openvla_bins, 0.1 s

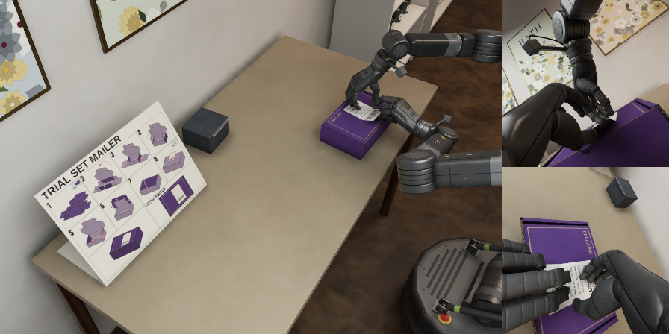R 379 -210 1572, 18 66 73, -97 24 3, 35, tips 15 19 124, 22 68 125, 4 72 124, -13 75 122, -28 77 109. L 418 -183 1528, -68 -5 74, 39 82 42, 29, tips 16 -24 125, 24 -67 125, 6 -67 125, -10 -40 66, -21 -39 59. Base. Camera 1089, 0 -69 -73

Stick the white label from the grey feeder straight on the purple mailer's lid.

129 128 127 128 128 128 135 128 128 128 128 129 128 128 129 128 128 128 128 128 128 128 131 126 123 121 134 122 68 128 128 128 128 128 128 128 128 128 128 128 128 128 128 128 128 128 128
